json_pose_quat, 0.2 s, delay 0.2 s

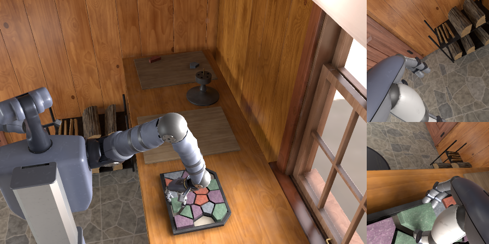R 9 -458 884, 0 0 -100, 72 69 0, 46, tips 15 14 124, 24 75 125, 6 75 125, -10 42 56, -22 41 51. L 412 84 946, 0 0 -100, -99 -15 0, 85, tips 15 3 125, 24 -97 125, 6 -97 126, -10 -40 66, -21 -39 59. Base. Camera -960 -292 2143, 75 -15 -64, -20 -98 0
{"right": {"position": [0.009, -0.458, 0.884], "rotation": [0.001, 0.391, 0.920, 0.002], "gripper": 0.046, "thumb": [0.015, 0.014, 0.124], "index": [0.024, 0.075, 0.125], "middle": [0.006, 0.075, 0.125], "ring": [-0.010, 0.042, 0.056], "little": [-0.022, 0.041, 0.051]}, "left": {"position": [0.412, 0.084, 0.946], "rotation": [0.001, -0.757, 0.653, 0.002], "gripper": 0.085, "thumb": [0.015, 0.003, 0.125], "index": [0.024, -0.097, 0.125], "middle": [0.006, -0.097, 0.126], "ring": [-0.010, -0.040, 0.066], "little": [-0.021, -0.039, 0.059]}, "base": [0.000, 0.000, 0.000]}

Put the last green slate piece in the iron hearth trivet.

{"right": {"position": [0.009, -0.459, 0.869], "rotation": [-0.002, 0.387, 0.922, 0.015], "gripper": 0.031, "thumb": [0.015, 0.027, 0.123], "index": [0.023, 0.069, 0.124], "middle": [0.006, 0.068, 0.123], "ring": [-0.011, 0.043, 0.056], "little": [-0.021, 0.041, 0.051]}}
